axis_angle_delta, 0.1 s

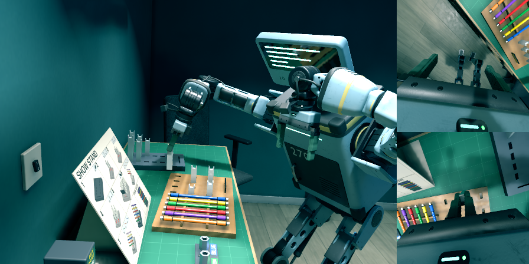R 549 -320 160, 29 -19 -94, -55 -83 0, 9. L 398 169 290, 0 0 -100, 0 -100 0, 110. Base. Camera 1175 856 601, -52 -81 -27, -85 52 6

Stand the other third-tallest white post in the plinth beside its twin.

right position: 0.0 -5.0 0.5; rotation: -0.41 0.13 0.90 1.7; gripper: 0.0
left position: 0.0 0.0 0.0
base: 0.0 0.0 0.0
